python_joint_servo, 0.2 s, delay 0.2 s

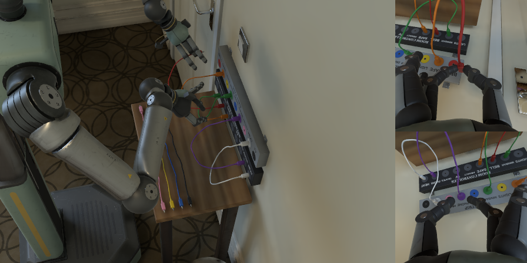R joints 38 29 -67 115 -37 -84 26, 542 -38 270, 71 1 -70, 11 99 13, 23, tips 0 -22 145, 23 100 132, 0 19 147, -23 101 131. L joints 34 58 -48 111 -46 -36 16, 592 253 266, 59 -19 -79, 9 98 -17, 7, tips 0 12 145, 23 -78 145, 0 -13 146, -23 -78 145. Torso joints 914. Base. Camera 241 -971 1551, 17 55 -82, 97 -24 4
right.servo_j([0.661, 0.499, -1.174, 2.004, -0.638, -1.459, 0.458])
right.gripper.move(0.023)
right.move_thumb(0.000, -0.022, 0.145)
right.move_index(0.023, 0.100, 0.132)
right.move_middle(0.000, 0.019, 0.147)
right.move_ring(-0.023, 0.101, 0.131)
left.servo_j([0.585, 1.019, -0.834, 1.938, -0.808, -0.635, 0.281])
left.gripper.move(0.007)
left.move_thumb(0.000, 0.012, 0.145)
left.move_index(0.023, -0.078, 0.145)
left.move_middle(0.000, -0.013, 0.146)
left.move_ring(-0.023, -0.078, 0.145)
torso.move(0.914)
base.move(0.000, 0.000, 0.000)

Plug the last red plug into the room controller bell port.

right.servo_j([0.655, 0.498, -1.166, 2.007, -0.642, -1.461, 0.454])
right.move_index(0.023, 0.103, 0.129)
right.move_ring(-0.023, 0.103, 0.129)
left.servo_j([0.644, 0.914, -0.893, 1.798, -0.794, -0.585, 0.164])
left.gripper.move(0.000)
left.move_thumb(0.000, -0.005, 0.137)
left.move_index(0.023, -0.078, 0.144)
left.move_middle(0.000, 0.011, 0.135)
torso.move(0.913)
